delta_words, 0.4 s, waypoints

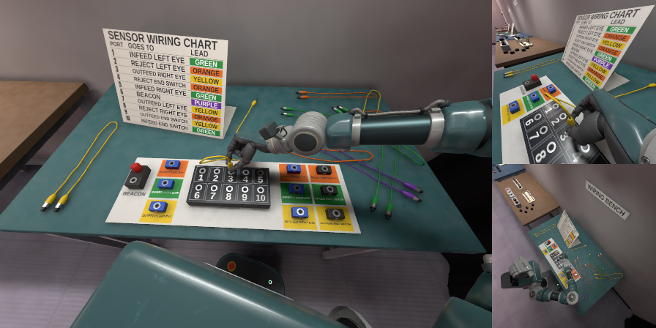R -42 390 258, -54 77 -33, -54 -1 84, 3, tips 14 34 124, 16 58 125, 6 45 62, -10 43 55, -22 42 51. Base. Head 19 56. Camera 467, 0 83 55, 100 0 0

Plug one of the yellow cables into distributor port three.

R down 5 close 3t501512496i502489496m500500500r500499500l501500501
